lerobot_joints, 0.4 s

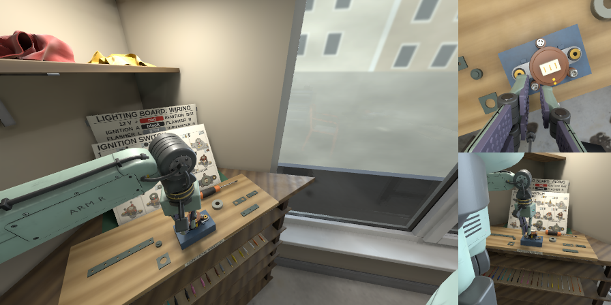R joints -60 110 60 133 -116 -92 -65, 546 -82 103, 17 -4 -99, -25 -97 -1, 13. Torso joints 586. Base. Camera 235 -44 484, 77 -43 -47, -48 -87 0
{"j1.pos": -60.2, "j2.pos": 110.3, "j3.pos": 59.8, "j4.pos": 132.9, "j5.pos": -116.3, "j6.pos": -92.5, "j7.pos": -65.0, "grip.pos": 10, "t1.pos": 585.5, "forward.pos": 0.0, "left.pos": 0.0, "turn_left.pos": 0.0}

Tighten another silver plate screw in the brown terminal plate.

{"j1.pos": -58.2, "j2.pos": 100.9, "j3.pos": 56.9, "j4.pos": 132.2, "j5.pos": -114.4, "j6.pos": -98.2, "j7.pos": -42.1, "grip.pos": 6, "t1.pos": 585.3, "forward.pos": -0.1, "left.pos": 0.1, "turn_left.pos": 0.0}
